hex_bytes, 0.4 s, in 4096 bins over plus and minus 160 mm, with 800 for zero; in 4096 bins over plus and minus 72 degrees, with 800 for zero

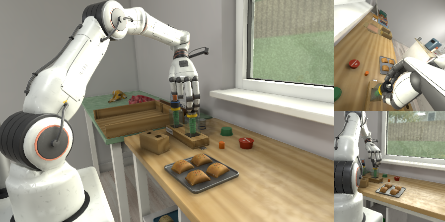R 84 214 897, 3 100 0, 0 0 -100, 35, tips 20 37 176, 34 93 178, 9 93 177, -14 61 79, -31 59 72. Base. Camera 1192, -2 25 97, 100 7 0

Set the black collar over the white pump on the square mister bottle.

7FE8018008027FE963B6E7E871E82881588781980086180A800800800800800800800800800
